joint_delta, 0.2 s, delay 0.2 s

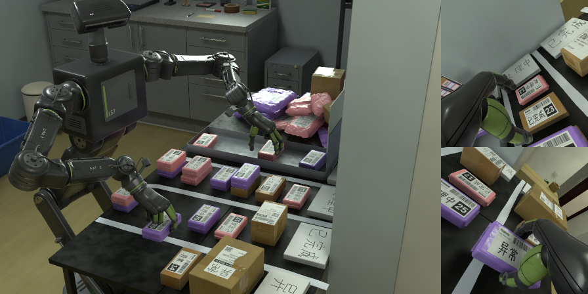R joints 69 58 -103 129 18 -63 85, 410 -181 82, 7 1 -100, 99 14 7, 65, tips 15 7 125, 24 87 125, 6 87 125, -10 42 56, -22 41 51. L joints 72 63 -80 114 42 -68 67, 518 281 182, 8 1 -100, -99 -14 -8, 84, tips 15 3 124, 24 -96 126, 7 -97 125, -10 -40 66, -21 -39 60. Torso joints 413. Base. Camera 1377 -1248 1073, -51 74 -45, 83 56 -2

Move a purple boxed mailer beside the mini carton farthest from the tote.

R490582484394501677444485t502535494i499482499m499482497r500501499l500500500 L500500500500500500500501t500501500i500500500m500500500r500500500l500500500 B500500500
